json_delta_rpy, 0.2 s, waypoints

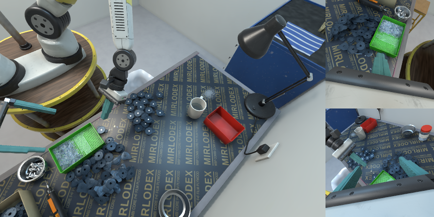R 495 -63 272, 45 64 -62, 78 -62 -8, 110. L 479 100 130, 10 -64 -77, -99 -16 0, 0. Camera 839 76 708, -34 36 -87, 67 74 5

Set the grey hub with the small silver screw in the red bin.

{"right": {"position": {"x": 0.2, "y": -0.1, "z": -0.2}}, "left": {"position": {"x": -9.8, "y": -15.3, "z": -23.6}, "rotation": {"roll": 0.4, "pitch": 0.2, "yaw": -6.0}, "grip": 0.36}}
